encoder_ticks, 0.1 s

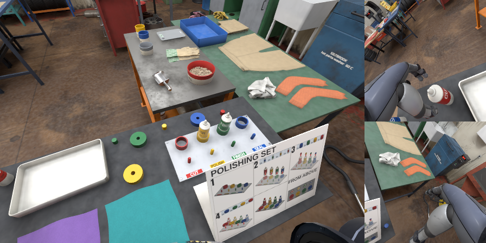R joints 109 114 -69 122 -102 99 -143, 290 -559 1262, 0 0 -100, 79 -61 0, 96, tips 15 -12 123, 21 106 124, 4 106 125, -13 107 122, -28 104 102. L joints 70 99 -94 87 79 -31 25, 410 676 990, 0 0 -100, -89 -46 0, 68, tips 15 -5 124, 24 -88 125, 7 -89 126, -10 -40 66, -22 -39 59. Torso joints 798. Base. Head -6 51. Camera 125 -8 1503, 62 -6 -78, -10 -99 0
3293,3349,1267,3431,887,3180,421,96,15,-12,123,21,106,124,4,106,125,-13,107,122,-28,104,102,2844,3177,975,3032,2948,1696,2327,68,15,-5,124,24,-88,125,7,-89,126,-10,-40,66,-22,-39,59,798,0,0,2048,1983,2633

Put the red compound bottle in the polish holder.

3293,3349,1267,3431,887,3180,421,96,15,-12,123,21,106,124,4,106,125,-13,107,122,-28,104,102,2824,3158,952,3015,2940,1738,2346,69,15,-5,124,24,-89,125,7,-89,126,-10,-40,66,-21,-39,60,798,0,0,2048,1983,2633
